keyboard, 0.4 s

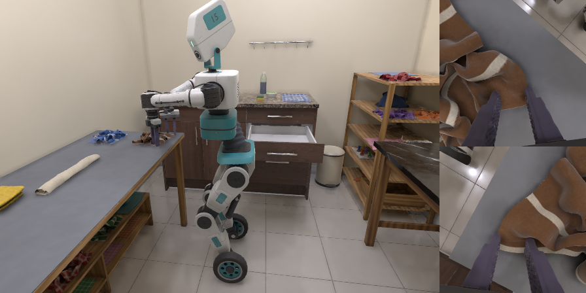R -354 557 1769, 0 100 0, -97 0 -23, 36. L -419 557 1570, -1 100 0, 61 1 -79, 36. Base. Camera 1351, -1 35 94, 100 2 0

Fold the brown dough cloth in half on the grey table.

R> d1 w1 x7 L> x8
